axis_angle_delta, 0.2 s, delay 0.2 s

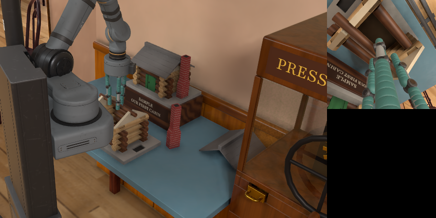R 324 273 169, -1 0 -100, -96 -27 1, 40. Base. Camera -308 -1050 997, 47 73 -50, 86 -51 7

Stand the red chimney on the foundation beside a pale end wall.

position: 1.7 -1.6 3.8; rotation: -0.01 -0.05 -1.00 1.5; gripper: 5.5
base: 0.0 0.0 0.0
